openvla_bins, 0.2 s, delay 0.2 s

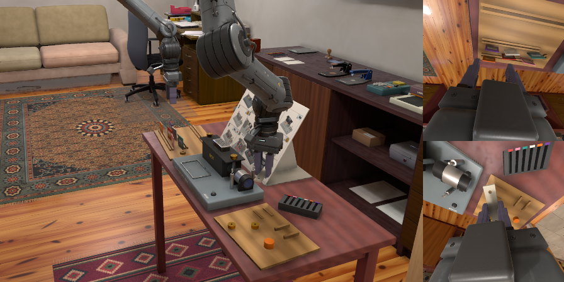R 154 89 1272, -1 92 38, 90 17 -39, 21. L -172 -181 1834, -1 92 39, 29 37 -88, 59. Base. Camera 718, 1 -92 -39

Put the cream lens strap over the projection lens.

120 117 141 128 154 139 42 128 128 128 128 128 128 161 128 128 128
